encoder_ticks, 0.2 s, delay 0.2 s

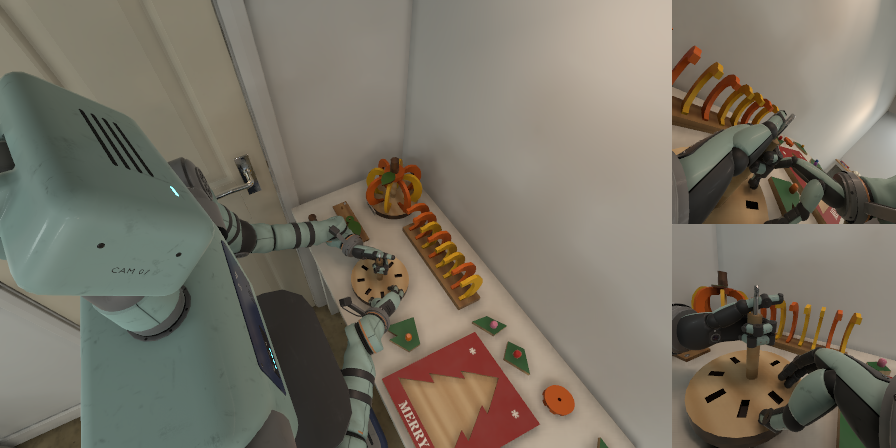R joints 7 -1 -53 78 -15 -36 92, 337 138 35, 8 62 -78, 99 2 11, 41, tips 14 13 105, 18 66 105, 3 65 105. L joints 3 20 -10 64 146 -87 -2, 335 155 98, -32 -95 -1, -95 32 0, 0, tips 54 -81 65, 18 -37 60, 4 -37 55. Torso joints 415. Base. Camera 132 -233 936, 17 57 -80, 91 -41 -10
2129,2034,1443,2934,1881,1639,3091,41,14,13,105,18,66,105,3,65,105,2079,2281,1936,2776,3713,1055,2030,0,54,-81,65,18,-37,60,4,-37,55,415,0,0,2048

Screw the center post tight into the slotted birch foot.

2130,2032,1443,2921,1874,1646,3092,46,7,9,105,18,66,105,2,67,106,2117,2298,1910,2734,3740,983,2051,0,53,-81,67,18,-37,55,4,-38,50,414,0,0,2048
